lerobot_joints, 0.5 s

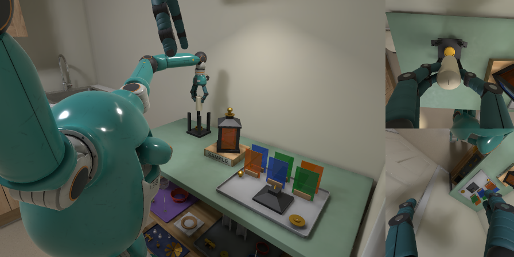R joints -6 146 82 87 -38 115 152, 237 -177 550, 25 0 -97, 0 100 0, 126, tips 0 -75 146, 12 74 147, -12 74 147. L joints 101 116 -96 73 -74 93 -66, 285 695 220, -2 1 -100, 74 -67 -2, 31, tips 0 24 145, 12 -24 147, -12 -24 146. Torso joints 477. Base. Camera 278 -582 561, -2 92 -38, 100 2 0
{"right_j1.pos": -5.9, "right_j2.pos": 146.3, "right_j3.pos": 82.3, "right_j4.pos": 87.5, "right_j5.pos": -37.5, "right_j6.pos": 115.4, "right_j7.pos": 151.9, "right_grip.pos": 100, "right_thumb_x.pos": 0.0, "right_thumb_y.pos": -74.9, "right_thumb_z.pos": 145.6, "right_index_x.pos": 11.5, "right_index_y.pos": 73.6, "right_index_z.pos": 146.7, "right_middle_x.pos": -11.5, "right_middle_y.pos": 73.6, "right_middle_z.pos": 146.7, "left_j1.pos": 100.7, "left_j2.pos": 116.2, "left_j3.pos": -96.1, "left_j4.pos": 72.8, "left_j5.pos": -74.4, "left_j6.pos": 93.0, "left_j7.pos": -65.8, "left_grip.pos": 25, "left_thumb_x.pos": 0.0, "left_thumb_y.pos": 24.5, "left_thumb_z.pos": 145.0, "left_index_x.pos": 11.5, "left_index_y.pos": -23.8, "left_index_z.pos": 146.5, "left_middle_x.pos": -11.5, "left_middle_y.pos": -23.7, "left_middle_z.pos": 146.5, "t1.pos": 477.3, "forward.pos": 0.0, "left.pos": 0.0, "turn_left.pos": 0.0}

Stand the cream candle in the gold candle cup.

{"right_j1.pos": -6.0, "right_j2.pos": 146.3, "right_j3.pos": 82.3, "right_j4.pos": 87.5, "right_j5.pos": -37.5, "right_j6.pos": 115.4, "right_j7.pos": 151.9, "right_grip.pos": 100, "right_thumb_x.pos": 0.0, "right_thumb_y.pos": -74.9, "right_thumb_z.pos": 145.6, "right_index_x.pos": 11.5, "right_index_y.pos": 73.6, "right_index_z.pos": 146.8, "right_middle_x.pos": -11.5, "right_middle_y.pos": 73.6, "right_middle_z.pos": 146.8, "left_j1.pos": 100.2, "left_j2.pos": 115.6, "left_j3.pos": -96.4, "left_j4.pos": 71.4, "left_j5.pos": -74.3, "left_j6.pos": 92.1, "left_j7.pos": -66.7, "left_grip.pos": 13, "left_thumb_x.pos": 0.0, "left_thumb_y.pos": 7.9, "left_thumb_z.pos": 139.3, "left_index_x.pos": 11.5, "left_index_y.pos": -10.1, "left_index_z.pos": 142.7, "left_middle_x.pos": -11.5, "left_middle_y.pos": -10.9, "left_middle_z.pos": 142.7, "t1.pos": 477.4, "forward.pos": -0.2, "left.pos": -0.1, "turn_left.pos": 0.0}
